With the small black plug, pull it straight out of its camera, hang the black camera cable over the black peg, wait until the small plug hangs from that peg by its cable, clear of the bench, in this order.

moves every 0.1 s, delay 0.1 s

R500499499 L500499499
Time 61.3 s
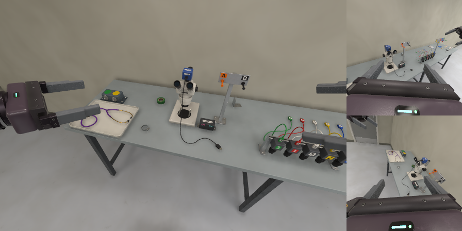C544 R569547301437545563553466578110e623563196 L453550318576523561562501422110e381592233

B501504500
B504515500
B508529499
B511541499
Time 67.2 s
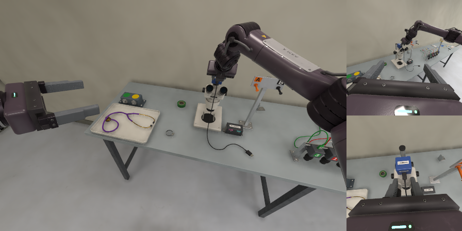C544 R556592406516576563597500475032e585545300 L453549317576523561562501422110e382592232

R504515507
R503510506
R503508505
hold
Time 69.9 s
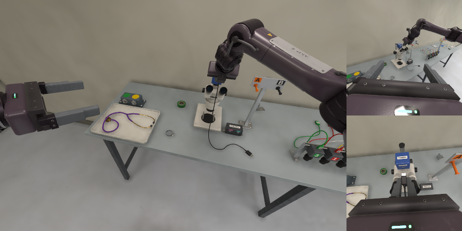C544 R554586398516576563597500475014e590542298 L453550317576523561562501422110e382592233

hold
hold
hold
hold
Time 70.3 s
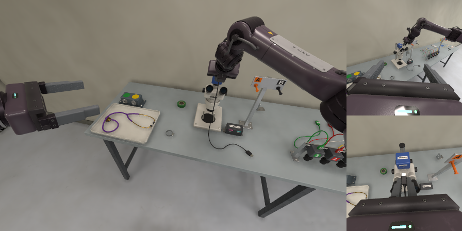C544 R554586398516576563597500475014e590542298 L453550317576523561562501422110e382592232

R501499498
R501499498
hold
hold
R508499496501505504500
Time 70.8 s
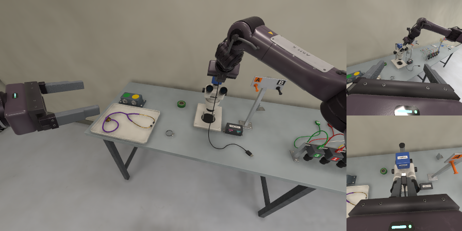C544 R554586398516576563597500475014e590542298 L453550317576523561562501422110e382592232

R516499494503510508500
R525500491504515511500
R530500489505519514500
R533500488505521516500
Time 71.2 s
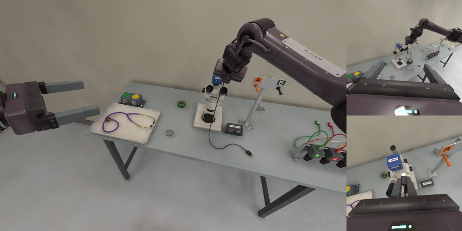C544 R562586395517575564590514458014e595544295 L453550317576523561562501422110e382592232

R534501488505521516500
R534500489506522517500
R534501488506522517500
R534500488505522517500
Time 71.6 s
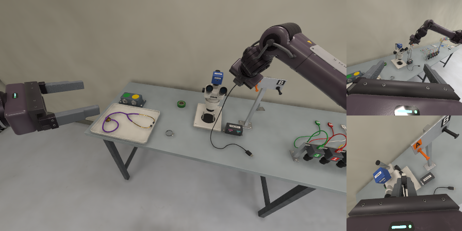C544 R578586390520574564560542432014e607549287 L453550317576523561562501422110e382592232

R534500488505522516500
R534500488505522516500
R534501488506522517500
R533500488506522517500
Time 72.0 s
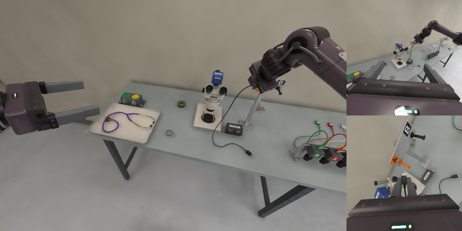C544 R591587386522575563527557423014e613551282 L453550317576523561562501422110e382592232

R534500488506523516500
R533500489505522516500
R533500489505522517500
R533500488506522517500
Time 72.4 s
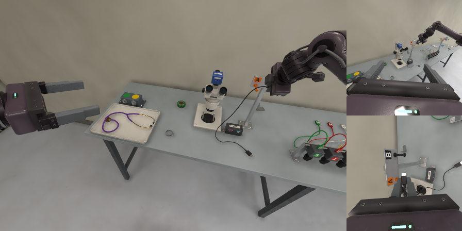C544 R606587381524575561485565426014e619554275 L453550317576523561562501422110e382592232

R534500488506522517500
R534500491506522516500
R534501496505521515500
R530501506505517513500e498497502
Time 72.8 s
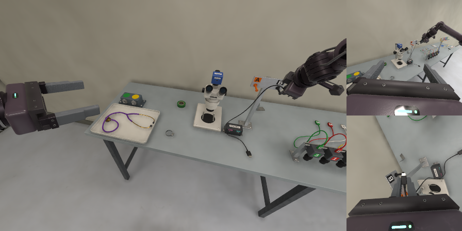C544 R621588378526576560445562444014e623555268 L453550317576523561562501422110e382592233

R526502516504513510500
R522502523503510507500
R519504524503507505500
R518508516503503502500
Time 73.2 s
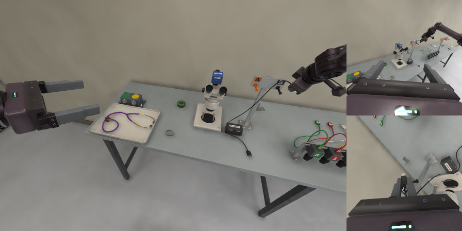C544 R633589386525577558427555459014e620554272 L453549317576523561562501422110e381592233

R518513506503501500500
R517517498503500500500
R514519496504500500500
R507523497507499499500
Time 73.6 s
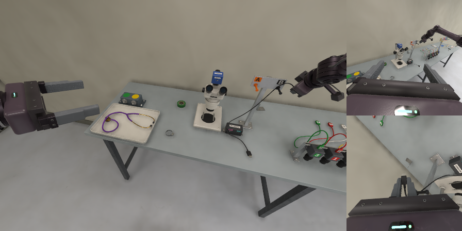C544 R641596388525575561425555463014e620556273 L453549317576523561562501422110e382592232

R501526498509498499500
R496527498510498500500
R493527498510499500500
R492529498508499500500
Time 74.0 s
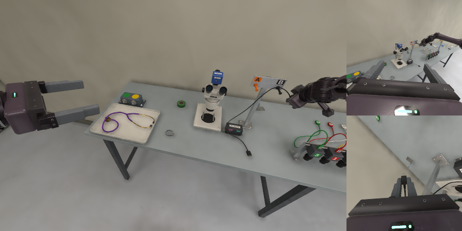C544 R641607388525566571426560470014e624561264 L453549317576523561562501422110e381592233

R493531499506499500500
R494534501
R494536502
R494536502501500500500
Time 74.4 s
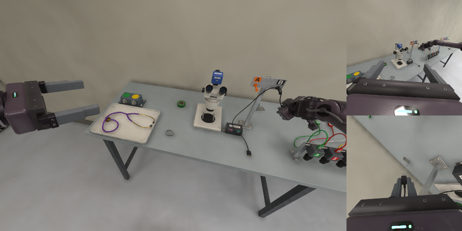C544 R638624389524561576427562473014e625568261 L453549317576523561562501422110e381592233

R495535501
R496529501e493508509
R497521500e494506509
R498509500
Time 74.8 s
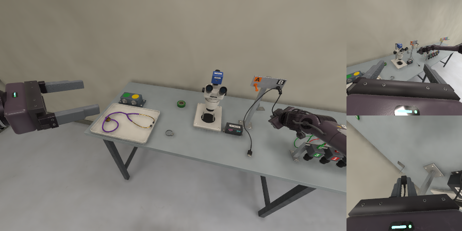C544 R637637390524560576427563474014e622571263 L453549317576523561562501422110e381592233

hold
hold
hold
hold
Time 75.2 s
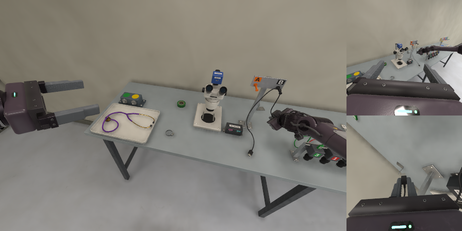C544 R636638390524560576427563474014e622572264 L453549317576523561562501422110e381592233

hold
R499499500
hold
hold
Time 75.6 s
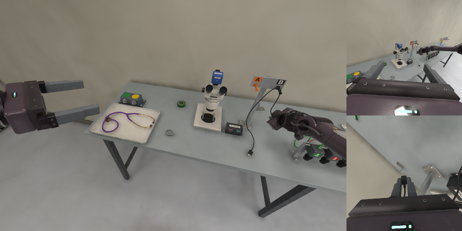C544 R636638390524560576427563474014e622572264 L453549317576523561562501422110e381592233

hold
hold
hold
hold
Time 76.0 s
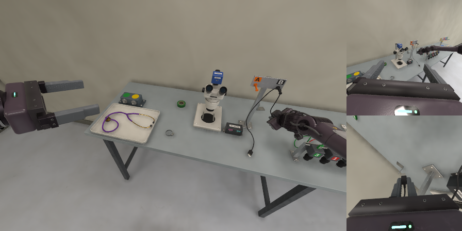C544 R636638390524560576427563474014e622572264 L453549317576523561562501422110e381592233

hold
R499499499500500500530
hold
hold
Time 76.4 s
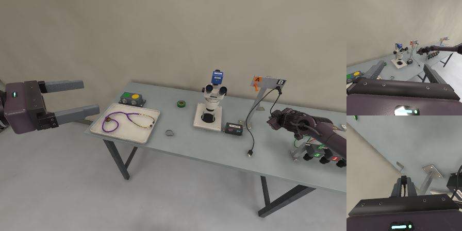C544 R636638390524560576426562474014e622572264 L453549317576523561562501422110e381592233

hold
hold
hold
hold
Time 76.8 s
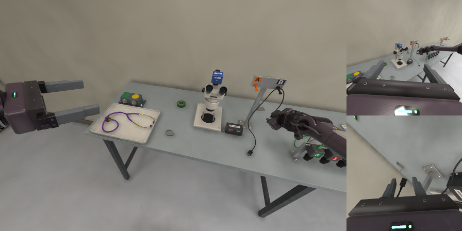C544 R636638390524560576426562474044e622572264 L453549317576523561562501422110e381592233

R498494494
R495488486500499499500
R493485478
R491485472
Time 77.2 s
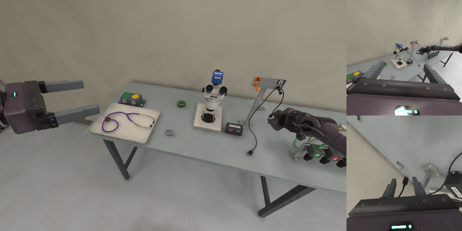C544 R634635385524560576427563473044e625569258 L453549317576523561562501422110e381592232

R489488465
R487493458
R486496455
R486499456
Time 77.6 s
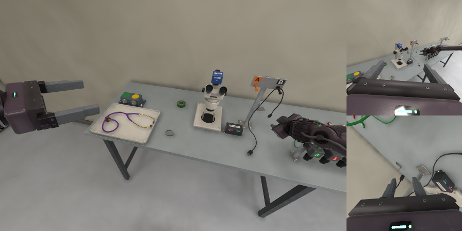C544 R630631370524560576427563473044e630564248 L453549317576523561562501422110e381592233

R488500463
R491500474
R495500485
R498499494
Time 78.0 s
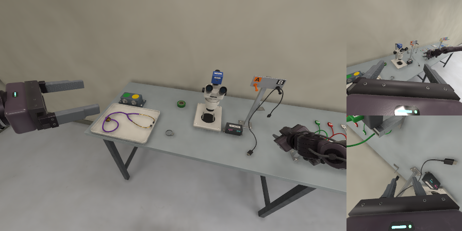C544 R625631356524560576427563473044e632556238 L453549318576523561562501422110e381592233

hold
hold
hold
hold
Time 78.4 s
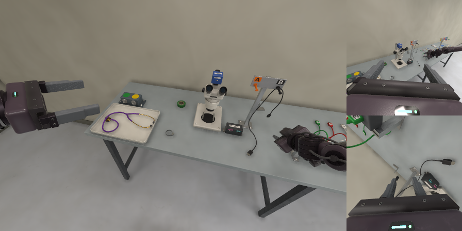C544 R625631356524560576427563473044e632555237 L453549318576523561562501422110e381592233

hold
hold
hold
hold
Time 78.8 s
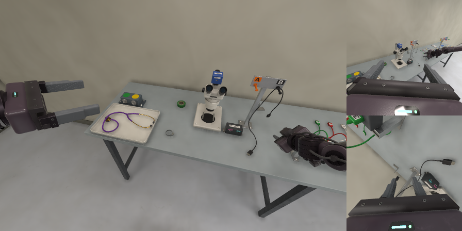C544 R625631356524560576427563473044e632555237 L453549318576523561562501422110e381592233

hold
hold
hold
hold
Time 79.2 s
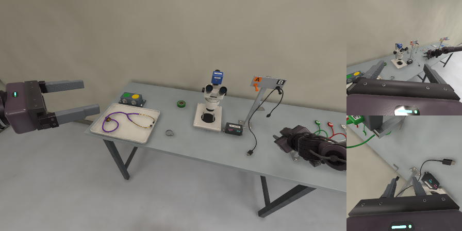C544 R625631356524560576427563473044e632555237 L453549318576523561562501422110e381592233

hold
hold
hold
hold
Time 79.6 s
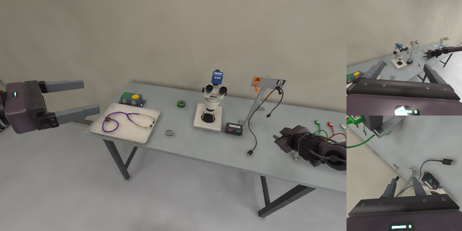C544 R625631356524560576427563473044e632555237 L453549318576523561562501422110e381592233

hold
hold
hold
hold
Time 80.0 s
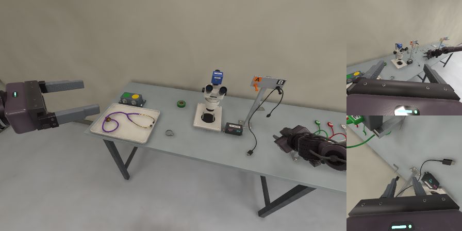C544 R625631356524560576427563473044e632555237 L453549318576523561562501422110e381592233

hold
hold
hold
hold
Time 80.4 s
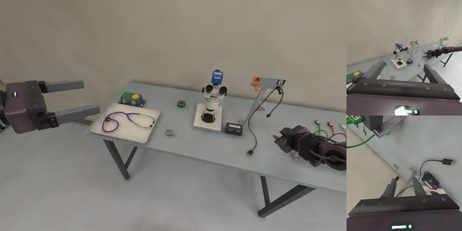C544 R625631356524560576427563473044e632555237 L453549318576523561562501422110e381592233

hold
hold
hold
hold
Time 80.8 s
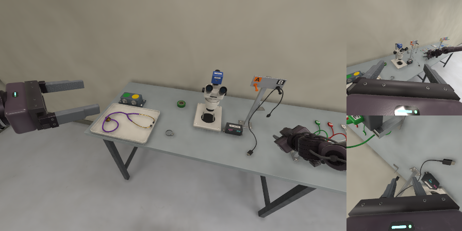C544 R625631356524560576427563473044e632555237 L453549318576523561562501422110e381592233

done
